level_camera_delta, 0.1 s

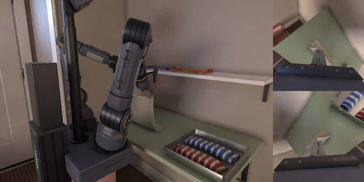R 76 254 1004, 36 88 32, 0 34 -94, 4. L -59 255 1162, 36 88 31, 93 -34 -13, 2. Base. Camera 489, 0 22 98, 100 1 0

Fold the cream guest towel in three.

R499503498499500502497 L498503499499500502499 B500500500
